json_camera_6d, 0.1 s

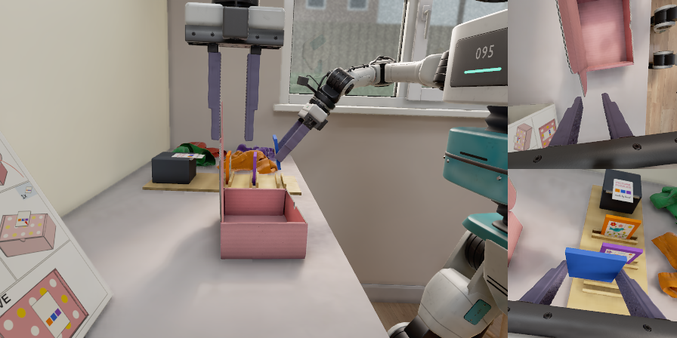R 72 -45 993, -64 75 17, -1 -22 97, 87. L -31 -54 501, -4 97 22, 100 2 8, 36. Camera 277, 3 -98 -21
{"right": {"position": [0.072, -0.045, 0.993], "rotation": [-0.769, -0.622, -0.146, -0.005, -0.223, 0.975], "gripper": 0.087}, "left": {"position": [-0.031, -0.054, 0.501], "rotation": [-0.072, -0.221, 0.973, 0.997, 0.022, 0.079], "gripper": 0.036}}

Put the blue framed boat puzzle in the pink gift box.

{"right": {"position": [0.054, -0.043, 0.950], "rotation": [-0.864, -0.485, -0.134, -0.024, -0.225, 0.974], "gripper": 0.081}, "left": {"position": [-0.031, -0.054, 0.501], "rotation": [-0.072, -0.222, 0.972, 0.997, 0.022, 0.079], "gripper": 0.036}}
